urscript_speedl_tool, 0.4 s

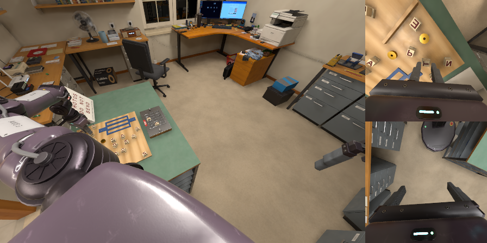R 372 281 70, 0 100 0, -82 0 58, 110. L -577 608 428, 0 100 0, -94 0 33, 26. Base. Head 35 50. Camera 661, 0 77 64, 100 0 0

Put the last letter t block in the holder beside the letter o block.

speedl(in_tool([0.000, 0.000, 0.000, 0.00, 0.00, 0.00]), a=5) # right
rq_move(0) # right
speedl(in_tool([-0.002, 0.001, 0.048, 0.00, 0.00, 0.02]), a=5) # left
rq_move(195) # left
set_base([0.000, 0.000, 0.000])
set_head([0.00, 0.00])
